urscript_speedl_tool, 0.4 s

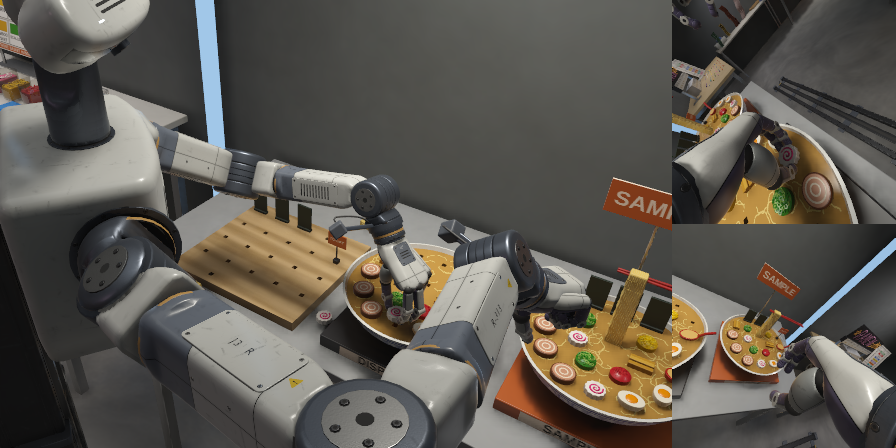R 309 578 613, 18 98 11, 85 -21 49, 35, tips 15 22 125, 24 71 125, 7 71 125, -10 40 66, -22 39 60. L 142 763 842, -1 100 0, -61 -1 79, 26, tips 15 -26 124, 24 -67 126, 6 -66 125, -10 -43 56, -22 -42 51. Base. Camera 888, 2 56 83, 100 -3 0

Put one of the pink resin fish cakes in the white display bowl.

speedl(in_tool([0.000, 0.000, 0.000, 0.00, 0.00, 0.00]), a=5) # right
rq_move(162) # right
set_thumb([0.000, 0.000, 0.000]) # right
set_index([0.000, 0.000, 0.000]) # right
set_middle([0.000, 0.000, 0.000]) # right
set_ring([0.000, 0.000, 0.000]) # right
set_little([0.000, 0.000, 0.000]) # right
speedl(in_tool([0.000, 0.000, 0.003, 0.00, 0.00, 0.01]), a=5) # left
rq_move(226) # left
set_thumb([0.000, 0.000, 0.000]) # left
set_index([0.000, 0.000, 0.000]) # left
set_middle([0.000, 0.000, 0.000]) # left
set_ring([0.000, 0.000, 0.000]) # left
set_little([0.000, 0.000, 0.000]) # left
set_base([0.000, 0.000, 0.000])
